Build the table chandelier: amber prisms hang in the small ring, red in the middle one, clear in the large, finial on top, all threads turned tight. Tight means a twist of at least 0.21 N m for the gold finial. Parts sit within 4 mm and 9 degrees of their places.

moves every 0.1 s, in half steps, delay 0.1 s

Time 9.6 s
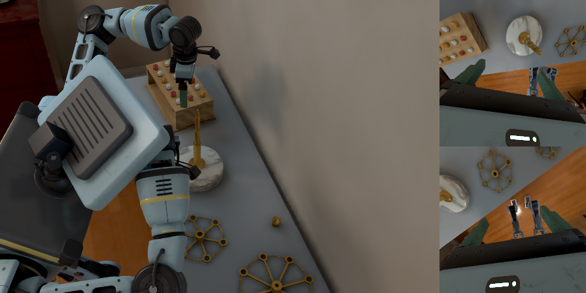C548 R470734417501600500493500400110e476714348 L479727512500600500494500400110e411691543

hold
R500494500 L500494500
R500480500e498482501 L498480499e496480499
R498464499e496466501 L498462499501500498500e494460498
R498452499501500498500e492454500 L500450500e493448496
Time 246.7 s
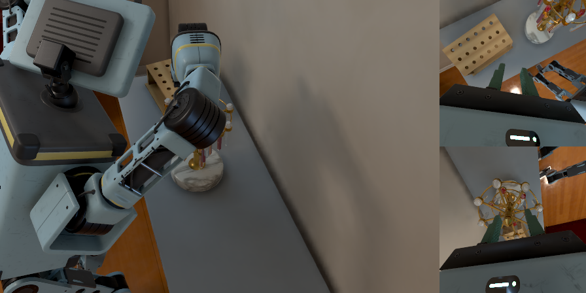C548 R485713485500600501404500473049e490654410 L436722556541590485466500406033e340696576

R496498486
hold
hold
R500500500
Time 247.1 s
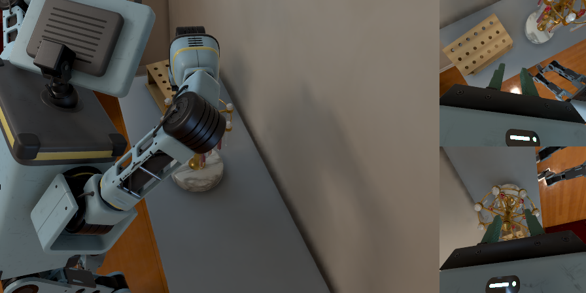C548 R485713482500600500404500473049e490653405 L436722557541590485466500406033e340696576

hold
hold
hold
hold
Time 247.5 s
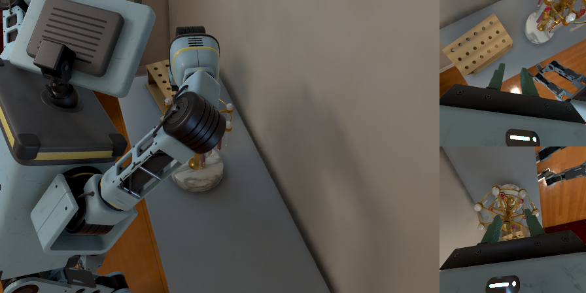C548 R484713482500600500404500473049e490653406 L436722557541590485466500406033e340696576

hold
hold
hold
hold
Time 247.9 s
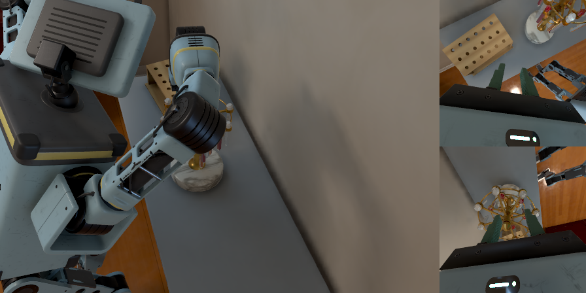C548 R485713482500600500404500473049e490653406 L436722557541590485466500406033e340696576

done
